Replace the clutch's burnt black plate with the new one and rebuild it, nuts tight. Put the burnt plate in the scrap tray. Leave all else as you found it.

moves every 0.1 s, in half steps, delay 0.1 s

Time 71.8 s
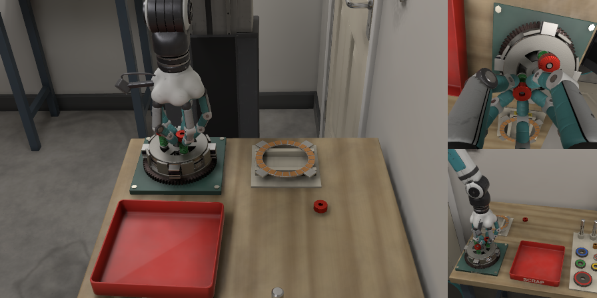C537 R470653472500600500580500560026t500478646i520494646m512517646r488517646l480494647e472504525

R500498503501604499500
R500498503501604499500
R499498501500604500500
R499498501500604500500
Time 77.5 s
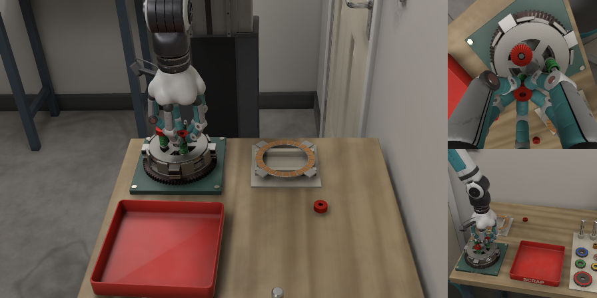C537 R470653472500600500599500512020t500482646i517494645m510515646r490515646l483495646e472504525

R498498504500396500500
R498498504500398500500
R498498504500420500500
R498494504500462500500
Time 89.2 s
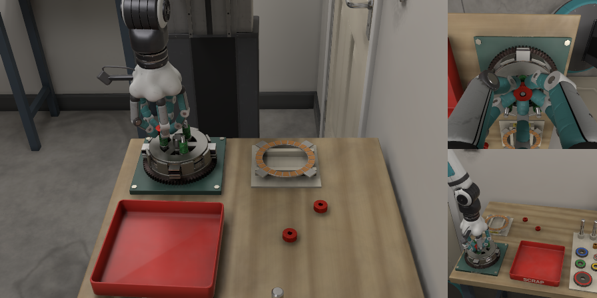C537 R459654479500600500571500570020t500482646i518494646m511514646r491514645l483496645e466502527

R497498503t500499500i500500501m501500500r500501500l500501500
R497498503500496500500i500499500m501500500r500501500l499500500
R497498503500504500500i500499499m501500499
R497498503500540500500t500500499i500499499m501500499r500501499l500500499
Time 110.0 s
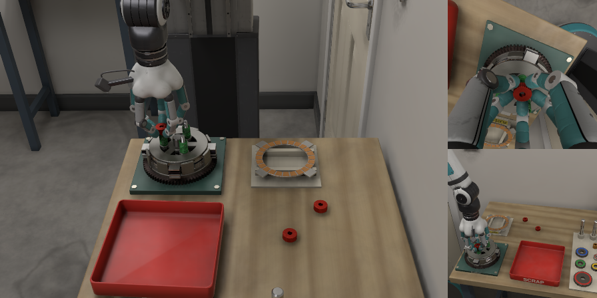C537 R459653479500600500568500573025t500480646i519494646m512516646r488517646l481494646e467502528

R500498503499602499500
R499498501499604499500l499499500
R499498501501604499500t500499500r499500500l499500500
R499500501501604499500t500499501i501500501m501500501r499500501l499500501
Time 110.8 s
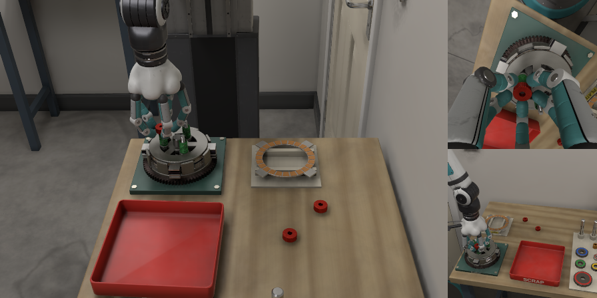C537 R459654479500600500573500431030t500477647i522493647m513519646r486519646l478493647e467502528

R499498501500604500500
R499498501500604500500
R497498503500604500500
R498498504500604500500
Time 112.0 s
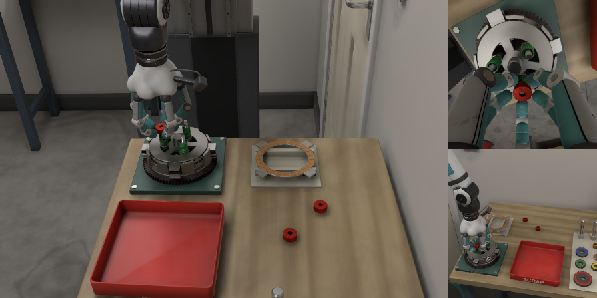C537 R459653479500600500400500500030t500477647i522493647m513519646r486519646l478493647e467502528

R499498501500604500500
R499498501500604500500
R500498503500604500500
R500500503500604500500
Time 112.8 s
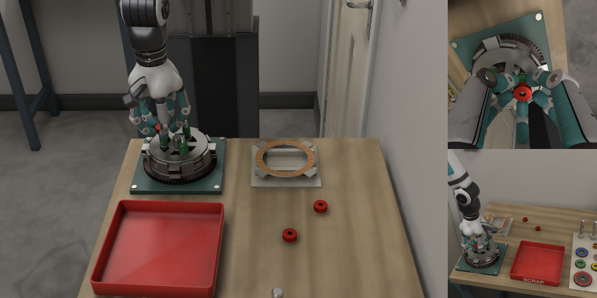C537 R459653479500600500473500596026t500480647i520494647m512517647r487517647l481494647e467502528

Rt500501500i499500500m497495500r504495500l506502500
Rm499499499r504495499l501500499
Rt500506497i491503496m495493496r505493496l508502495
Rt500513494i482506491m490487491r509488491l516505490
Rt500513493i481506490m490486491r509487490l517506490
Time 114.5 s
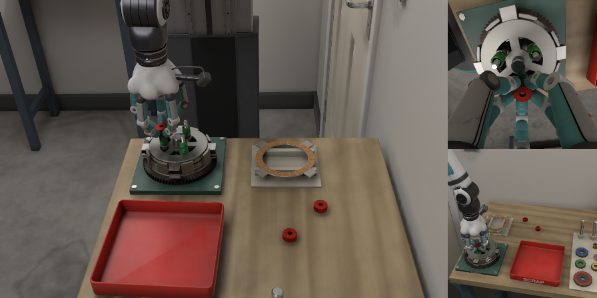C537 R459654479500600500411500454020t500482646i517495647m510515646r489514646l483494647e467502528

R499498501500396500500i477505486m490480487r515483487
R499498501500396500500
R499498501500396500500
R499498501499398499500
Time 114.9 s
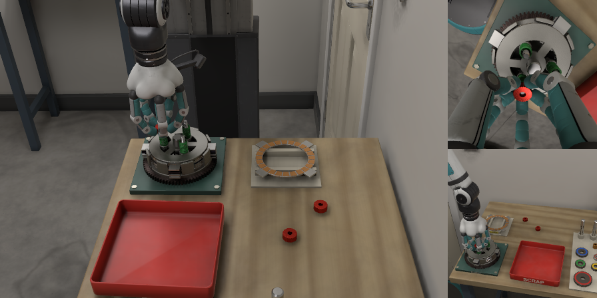C537 R459654479500600500471500404020t500482646i517494647m510515646r489514646l483495646e467502528

R500498503499398499500
R500498503499396501500
R500498503499394501500
R500498503500396500500
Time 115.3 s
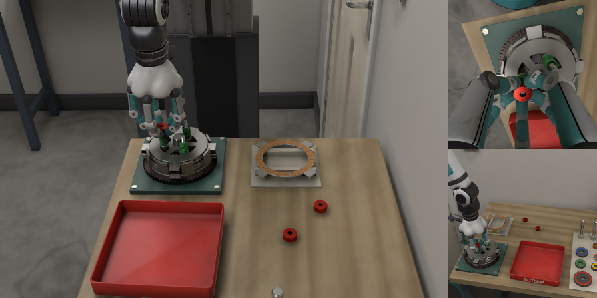C537 R459653479500600499547499412020t500482646i517494647m511515646r489514646l483495646e466502528

R500498503500396500500
R500498503500396500500
R500498503500396500500
R500498503500396500500
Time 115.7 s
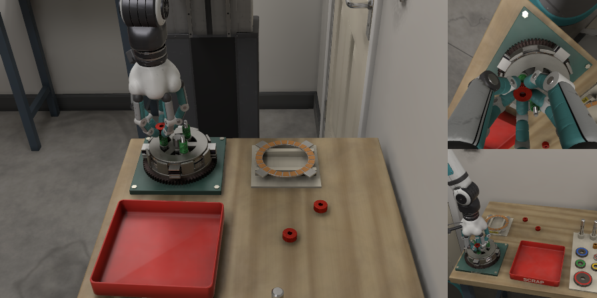C537 R459653479500600500596500472020t500482646i517494647m511515646r489514646l483495646e466502528

R500498503500396500500
R500498503500396500500
R500498503500396500500
R499500501499396499500i477507485r513483487l522507486
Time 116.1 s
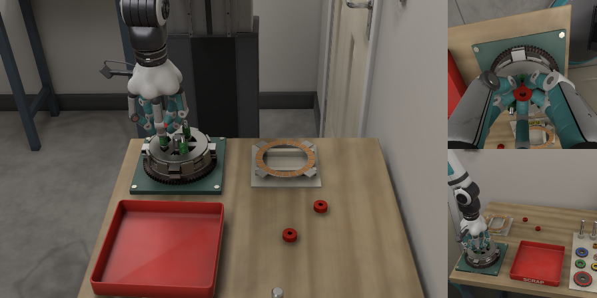C537 R459653479500600500582500557020t500482646i517494647m511515646r490514646l484495646e467502528

R499498501499420499500
R497496503499462501500
R500494503
R500490503
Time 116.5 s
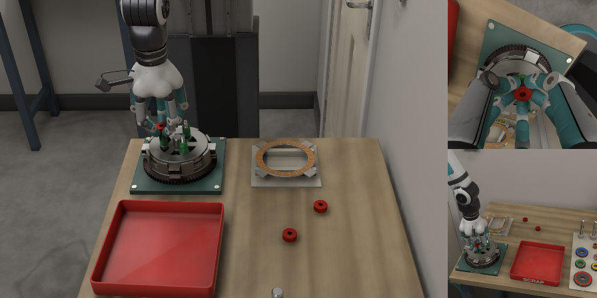C537 R459653479500600500555500583020t500482646i517494647m511515646r490514646l484495646e467502528

hold
R497496503i477508485m489481487l522506486
hold
hold
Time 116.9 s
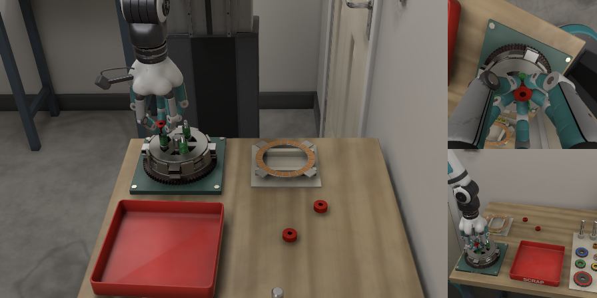C537 R459652479500600500556500583020t500482646i518494647m511515646r490514646l484495646e467501529

R499482501500502500500
R500468500500504500500
R510468494500508500500
R522476486500512500500
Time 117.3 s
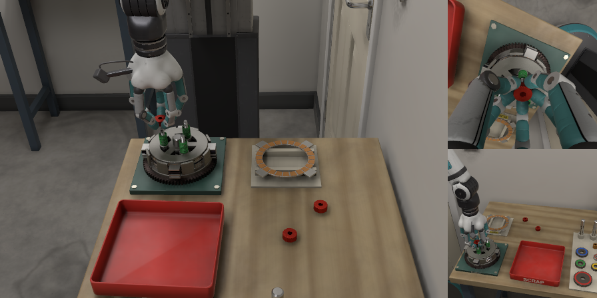C537 R460647478500600500559500581020t500482646i518494647m511515646r490514646l484495646e468498532

R528488478500514500500
R533496474500518497500
R545502466500520497500
R556504458500520500500
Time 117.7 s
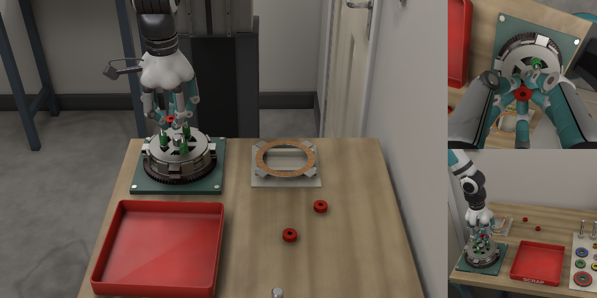C537 R468646472501600500569500572020t500482646i518494647m511515646r490514646l484495646e472500530

R565512450500520500500
R570520446499520499500
R570532446499520499500
R568538447500520500500
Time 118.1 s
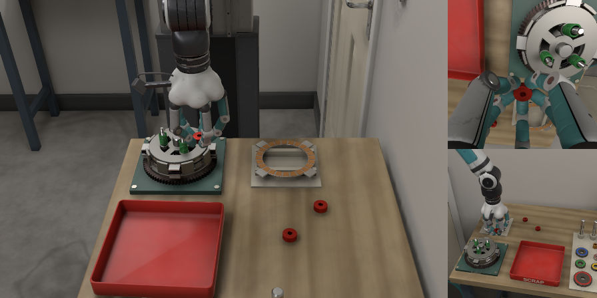C537 R481650461500600500578500563020t500482646i518494647m511515646r490514646l484495646e477505524

R565542450500520500500i476507485l522505487
R564542451499520499500
R562540453499520499500
R558538457497518500500
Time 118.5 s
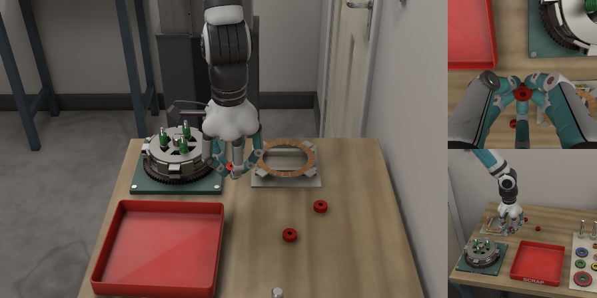C537 R498661448500600501588500548020t500482646i518494647m511515646r490514646l484494646e487519512

R542536468497516500500
R525536480499514499500
R510540491499510499500
R501542499499508499500
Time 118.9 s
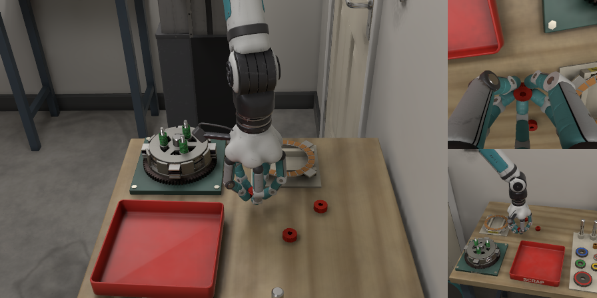C537 R505670442500600500592500539020t500482646i518494647m511515646r490514646l484494646e491528506

R499534501
R497522503t500512493i481505489m492485491r510487491l517504490
R497510503t500504498i493502497m497495497r503495497l506502497
R499500501t500499500i501500500m500501500r500501500l499500500
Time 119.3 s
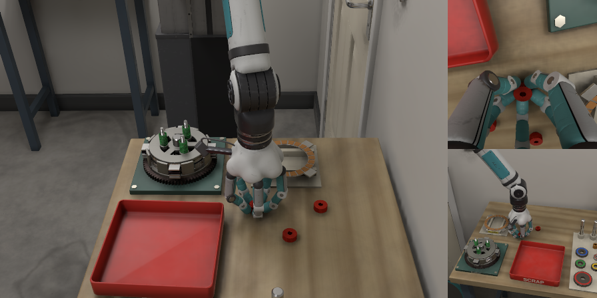C537 R505676442500600500593500537020t500482647i518494647m511515646r490514646l483494647e491532504

R499498501500498500500
R499498501t500499500m501500500r500501500
Ri500500499m501500499r500500499l500500499
Rt500497499i502499499m502502499r499502499l498499499
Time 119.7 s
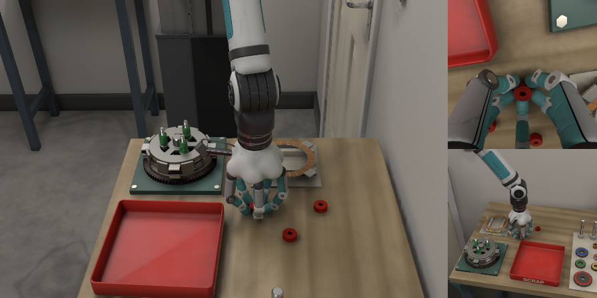C537 R505676442500600500593500537024t500480647i520494647m512517647r488516647l482494647e492533504

Rt500496499i504498499m503503499r497503499l496498499
Ri504498500m502503500r498503500l496498500
Ri503499500m501501500
Rt500500501i501500501m500500501
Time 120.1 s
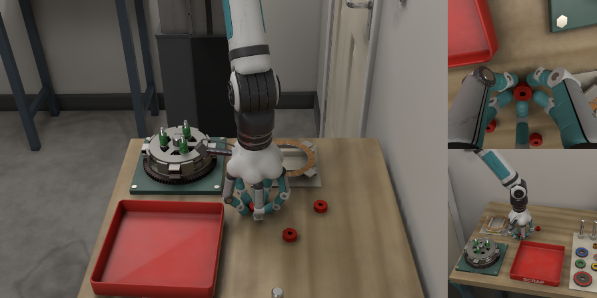C537 R505676442500600500593500537031t500476646i523492646m514519646r486519646l478492646e492533504

R499494501i499501500r500499500l501501500
R499478501t500504500i496502500m498497500r502497500l503502500
R497462505t500503499i495502498m497497498r502497499l504502499
R491452511t500508496i489504495m493491495r507491495l511503495
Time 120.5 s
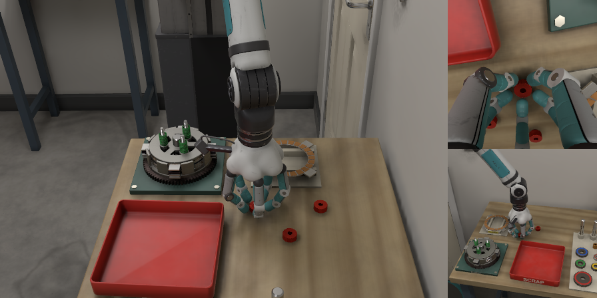C537 R505671442500600500593500537027t500479646i521493646m513517646r488517646l480494646e491529506

R485452519t500501500i498500500m499499500r501499500l501500500
R476458530t500503499i495501498m497496498r503496498l504501498
R468464539t500497502i504498503m503504503r497504503l496499503
R457462551t500501500i499501500m499499500r501499500l501501500
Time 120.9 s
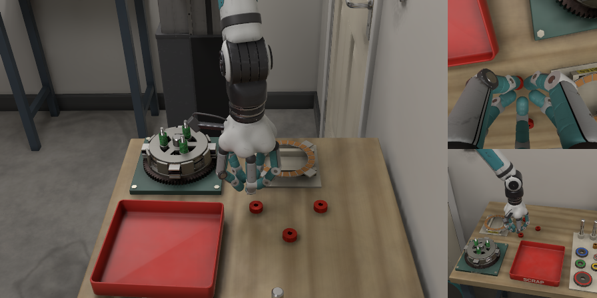C537 R501663447500600500593500537018t500482645i516495645m510514644r490513644l484495644e489522510

R448456562500502500500t500506497i491503496m495493496r505492496l509503496
R442450570t500499501i502500501m501501501r499502501l498499501
R442450573
R439458576
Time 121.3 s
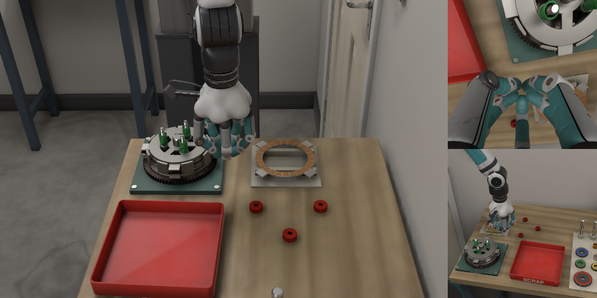C537 R490653461501600499593500537015t500483645i514496644m509512644r492512644l486495644e483510519

R434468577
R434482577
R437494574
R451500559501502501500
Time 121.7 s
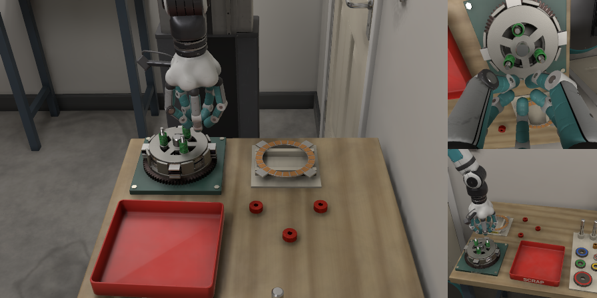C537 R475648480501600499593500537023t500480647i519494646m512516646r489516646l481494646e475498532

R468500539
R485500522
hold
hold
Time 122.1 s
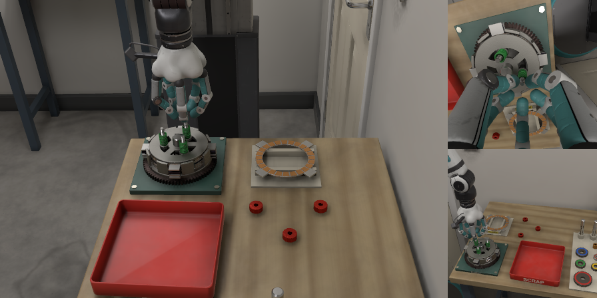C537 R470648485500600500593500536024t500480647i519494646m512516646r489516646l481494646e473497535

hold
R499508501
R499520501
R499530501
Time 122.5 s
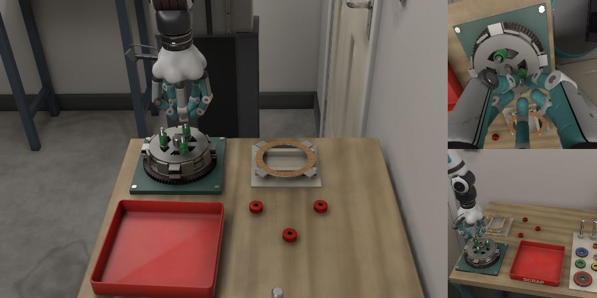C537 R471651485500600500593500536024t500480647i519494646m512516646r489516646l481494646e473498533

R499534501
R499530501
R499522501t500502500i499500500m499499500r500499500l501501500
R497510503t500505500i496501500m497497500r502496500l504502500
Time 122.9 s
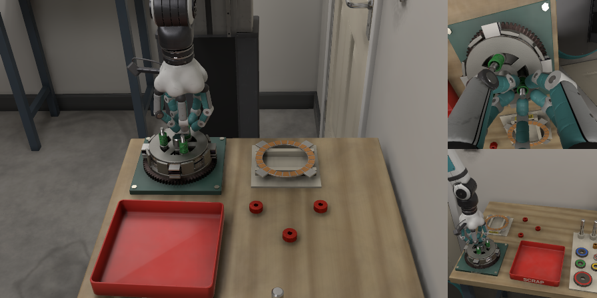C537 R471657485500600500593500536024t500480647i519494646m512516646r489516646l481494646e473501528

Rt500505500
R499498501500498500500t500505500i495501500m497496500r503496500l505501500
Rt500505500i495501500m498496500r503496500l505501500
Rt500501500i495502500m499498500r503496500l505501500
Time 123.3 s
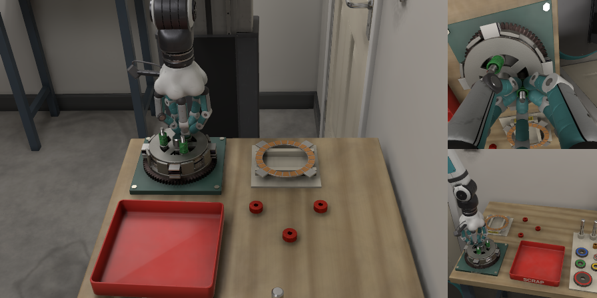C537 R470658485500600500593500537015t500485647i515495647m509513647r491513647l485495647e472502527

Rt500503498i497501498m498497498r502498498l503501498
R498500504t500507495i492503494m494492494r505493494l508503494
Rt500511494i486505491m491488491r508489491l513504491
Rt500511494i485505491m491487491r509487491l515505491
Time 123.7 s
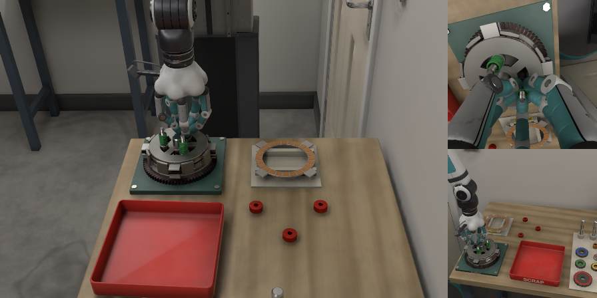C537 R470658485500600500593500537012t500486646i513496646m508512646r491512646l487496646e472502527

Rr509488492l514504492
R499488501
R499470501
R499450501
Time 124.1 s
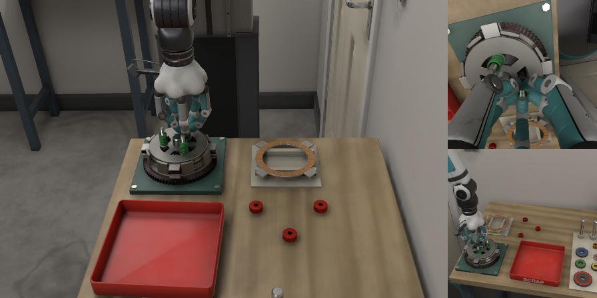C537 R470655485500600500593500537012t500487646i513496646m508512646r491511646l487496646e473500529

R500436503
R504440499
R510456491
R520476480
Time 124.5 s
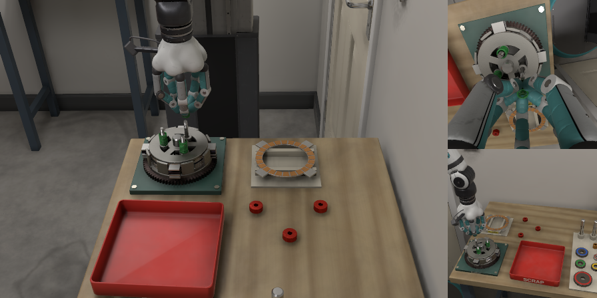C537 R471644484500600500593500537012t500487646i513496646m508512646r491511646l487496646e473495537

R528494475
R539506465
R551512455
R561516446499500499500
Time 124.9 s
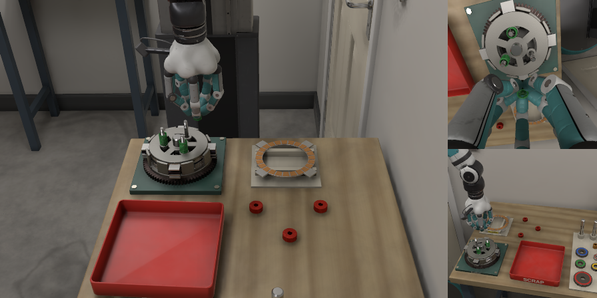C537 R481644475500600500593500537012t500487646i513496646m508512646r491511646l487496646e478497533

R569520439
R572522436
R575524436
R573526435
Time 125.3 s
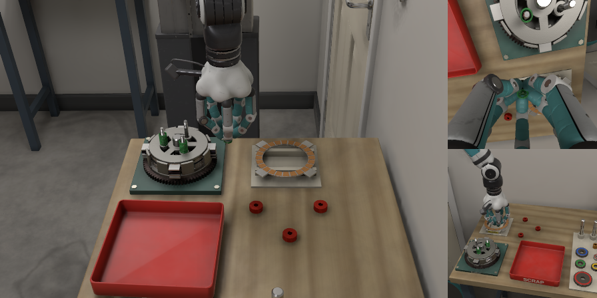C537 R495648463500600500593500537012t500487646i513496646m508512646r491511646l487496646e483504526

R573526435
R573526435
R573524435
R572524436
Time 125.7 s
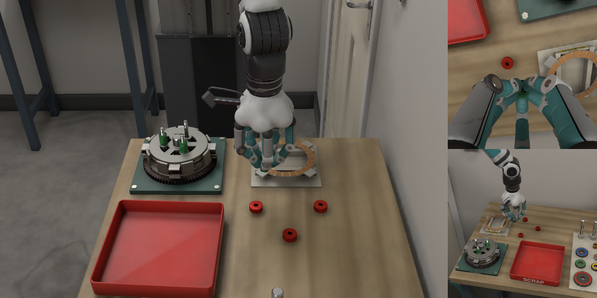C537 R513655446500600500593500537012t500487646i513496646m508512646r491511646l487496646e494519514

R572526436499502499500
R566524442
R555518451i486504491m492487491l513505492
R543516462
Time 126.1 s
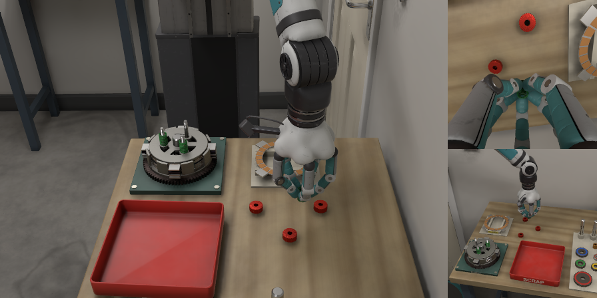C537 R527660434500600500593500536012t500487646i513496646m508512646r491511646l487496646e500530508

R534518469
R525528477
R513540488
R503540497
